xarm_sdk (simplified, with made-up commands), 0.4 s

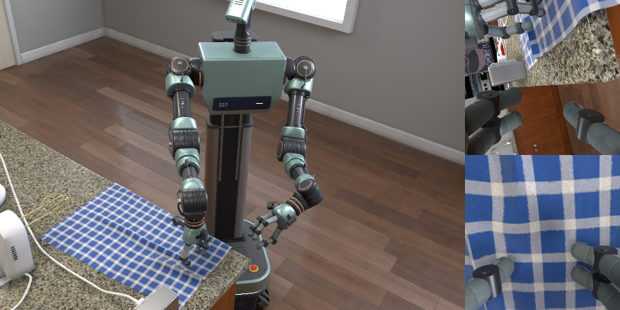R 683 -242 938, -2 1 -100, -76 65 2, 50, tips 0 -34 145, 12 33 147, -12 33 147. L 691 -43 999, 43 -81 -40, -4 42 -90, 36, tips 0 27 145, 12 -26 147, -12 -26 147. Camera 1742 -362 2061, -81 17 -56, 17 98 6
right.set_servo_cartesian([682.8, -242.0, 937.9, 178.8, -0.1, -130.7])
right.set_gripper_position(338)
right.move_thumb(0.0, -34.1, 145.1)
right.move_index(11.5, 33.2, 146.7)
right.move_middle(-11.5, 33.2, 146.5)
left.set_servo_cartesian([690.5, -42.7, 998.7, -113.7, 8.6, -155.6])
left.set_gripper_position(244)
left.move_thumb(0.0, 27.2, 145.4)
left.move_index(11.5, -26.1, 147.0)
left.move_middle(-11.5, -25.9, 146.7)

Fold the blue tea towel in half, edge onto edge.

right.set_servo_cartesian([681.6, -241.9, 931.0, 179.2, 0.4, -130.7])
right.set_gripper_position(341)
right.move_thumb(0.0, -34.7, 145.2)
right.move_index(11.5, 32.8, 146.7)
right.move_middle(-11.5, 33.4, 146.5)
left.set_servo_cartesian([690.7, -42.7, 998.5, -113.8, 8.6, -155.7])
left.set_gripper_position(242)
left.move_thumb(0.0, 27.9, 146.1)
left.move_index(11.5, -26.3, 147.0)
left.move_middle(-11.5, -26.0, 146.6)
